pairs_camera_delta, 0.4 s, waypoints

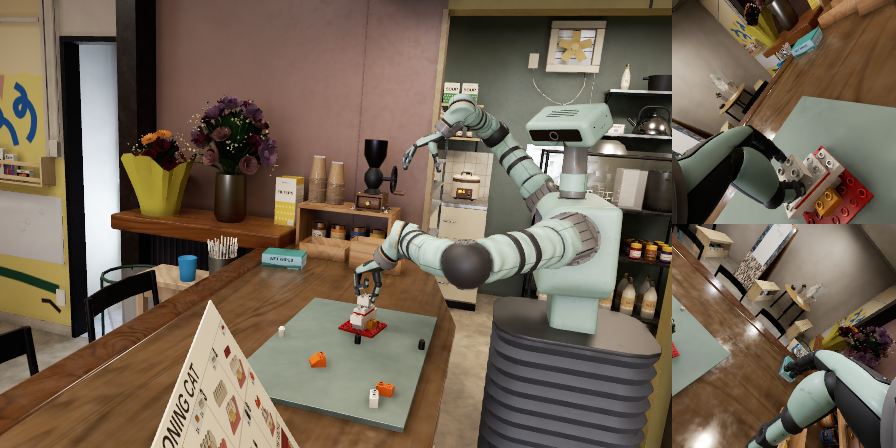R 258 -168 1490, -6 98 19, -95 -12 29, 81, tips 13 -10 103, 18 89 104, 3 90 105. L 76 189 1293, -6 98 20, 86 15 -49, 15, tips 14 -20 104, 12 -57 105, 5 -38 53. Base. Camera 526, 6 -98 -19

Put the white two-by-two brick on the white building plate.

R: position x=+0 y=+0 z=+0 | L: position x=-1 y=+5 z=+1 rotation rx=+0.0 ry=+0.5 rz=+0.0 grip=-15 thumb thumb_x=+2 thumb_y=-33 thumb_z=-14 index index_x=+6 index_y=+32 index_z=-15 middle middle_x=+0 middle_y=+0 middle_z=+1 | base forward=+0 left=+0 turn_left=+0.0
